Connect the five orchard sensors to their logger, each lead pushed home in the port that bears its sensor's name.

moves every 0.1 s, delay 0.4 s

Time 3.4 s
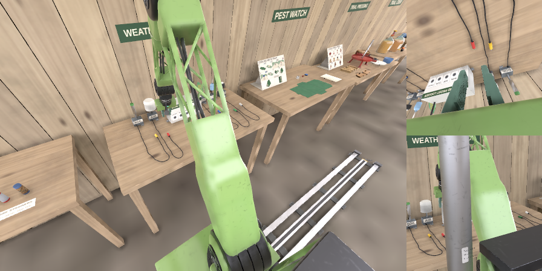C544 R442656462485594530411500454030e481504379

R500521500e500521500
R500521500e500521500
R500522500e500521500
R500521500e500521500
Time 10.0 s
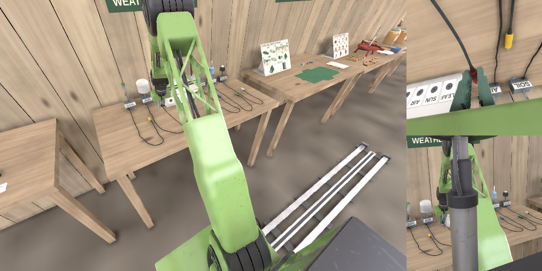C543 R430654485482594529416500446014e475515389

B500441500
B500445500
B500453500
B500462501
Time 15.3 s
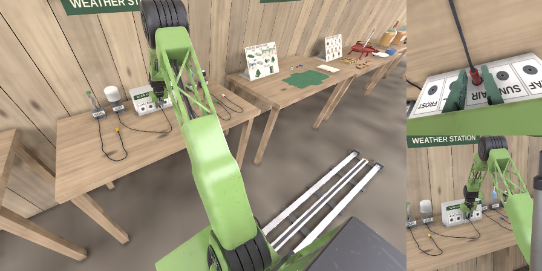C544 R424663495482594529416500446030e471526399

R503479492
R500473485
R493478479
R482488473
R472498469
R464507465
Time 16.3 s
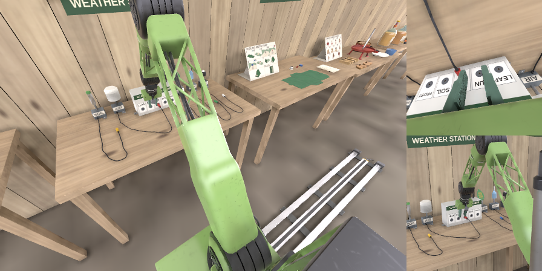C544 R415653481482594529416500446030e469516388

R459508461
R460508461
R460508462
R462508464
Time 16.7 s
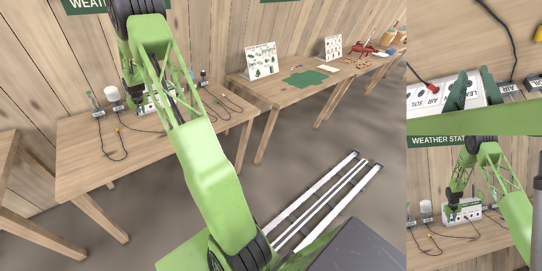C544 R398656465482594529416500446030e458515380

R466508467
R474505475
R482504483
R492502491
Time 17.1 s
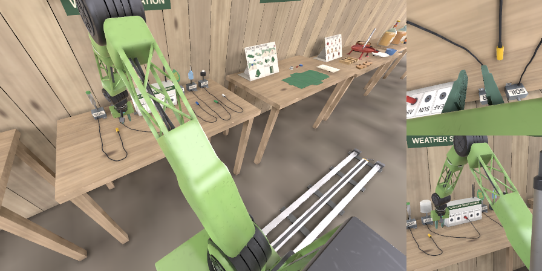C544 R380660448482594529415500447030e446516372

R498501497
hold
hold
hold
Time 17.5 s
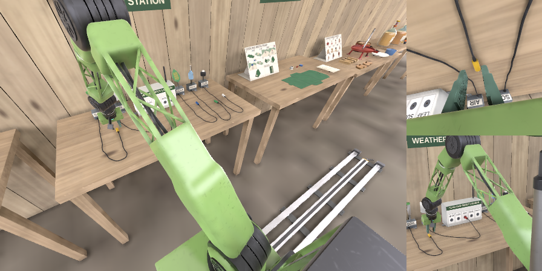C544 R370662438482594529415500447030e438517366

hold
R498507503500499500500
R496514506500498500500
R495519508
R496517506500499500500
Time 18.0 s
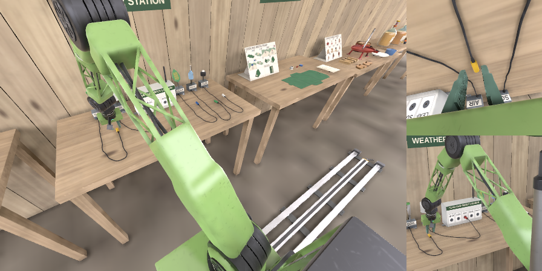C544 R370662438482594529415500447030e437517366

R497515504
R498512503500500500491
R500508502
R500506501
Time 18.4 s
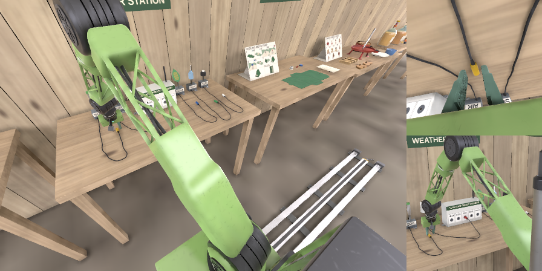C544 R369667440482594529416500445030e435521369

hold
hold
R500500500500500500479
hold
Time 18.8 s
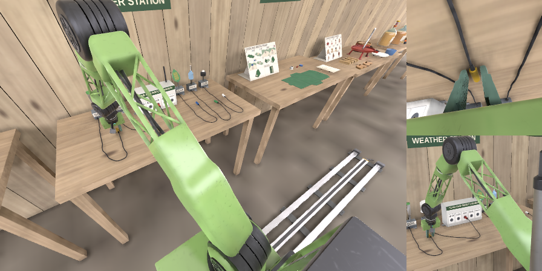C544 R368672442482594529416500445021e433525371

hold
hold
hold
hold
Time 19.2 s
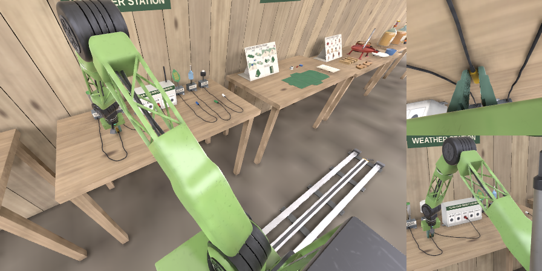C544 R368673442482594529416500445015e433525371

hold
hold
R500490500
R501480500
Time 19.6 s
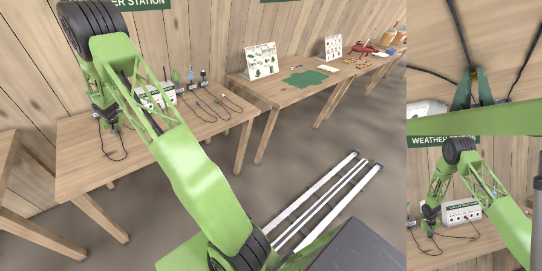C544 R368673442482594529416500445014e433525371

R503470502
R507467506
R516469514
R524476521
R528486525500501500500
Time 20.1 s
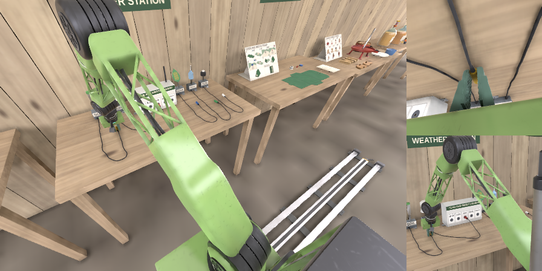C544 R368669442481594529416500445014e434523370

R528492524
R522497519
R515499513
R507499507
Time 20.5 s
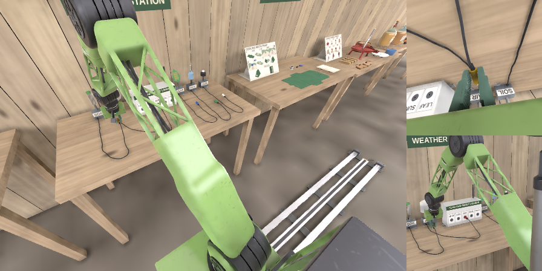C544 R375657447482594528416500445015e443516369

hold
R500500500
hold
hold
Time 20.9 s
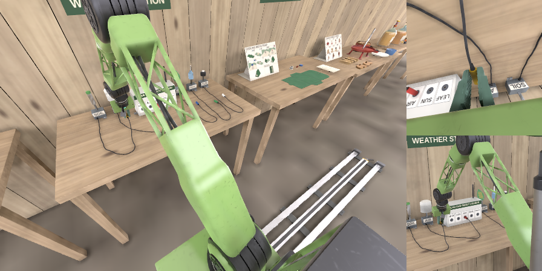C544 R385654456482594529416500446014e449515373

B500495500
B500484500
B500472500
B500461500
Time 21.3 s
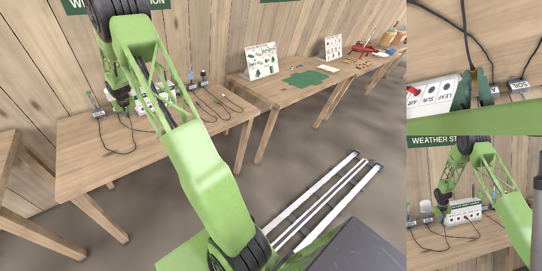C544 R385654456482594529416500446014e449515373

B500452500
B500445500
B500441500
B500439500
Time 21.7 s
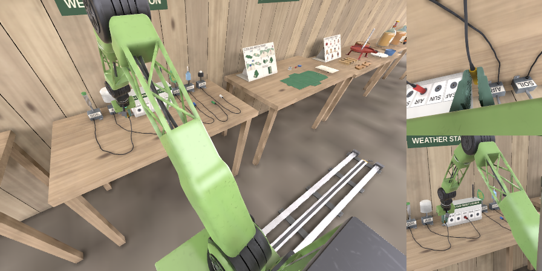C544 R385654456482594529416500446014e447515372

B500439500
B500441501
B500445501
B500452500
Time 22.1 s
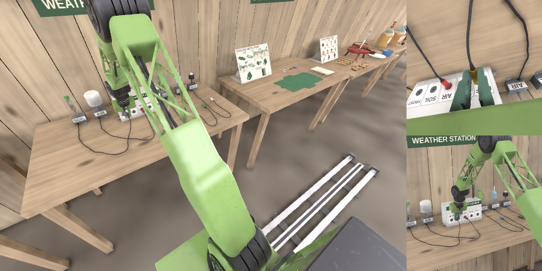C544 R385654456482594529416500446014e446515371

B500461500
B500471500
B500482500
hold
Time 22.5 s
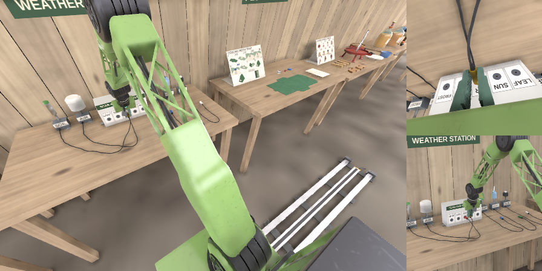C544 R385654456482594529416500446014e447515372

hold
B500500500
hold
hold
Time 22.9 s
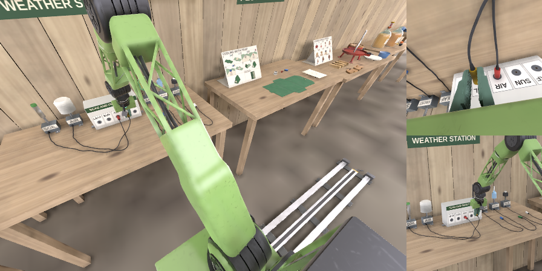C544 R385654456482594529416500446014e449515373

hold
hold
hold
hold
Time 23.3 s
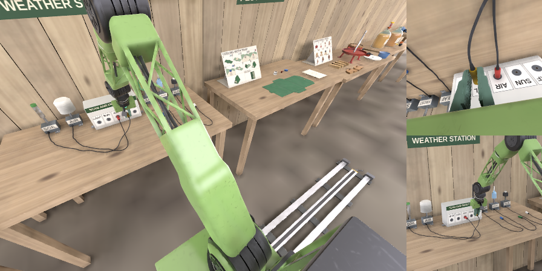C544 R385654456482594529416500446014e449515373

hold
hold
R501500500
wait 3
R501511499
R502522498
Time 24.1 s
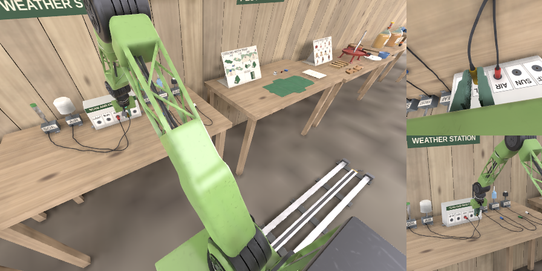C544 R385654456482594529416500446014e449515373

R502529498
R502528496
R502523497
R501517499
